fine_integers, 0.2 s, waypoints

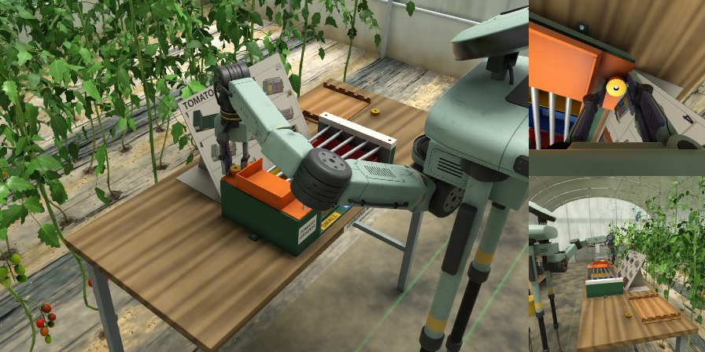R 677 190 143, 0 0 -100, 94 35 0, 33. Base. Camera -114 1033 957, 51 -62 -59, -77 -64 0
67659,19030,14321,-17858,-25844,2,3321,0,0,0

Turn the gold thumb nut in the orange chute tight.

67612,19009,14329,-15239,-27462,-12,2425,3,2,0
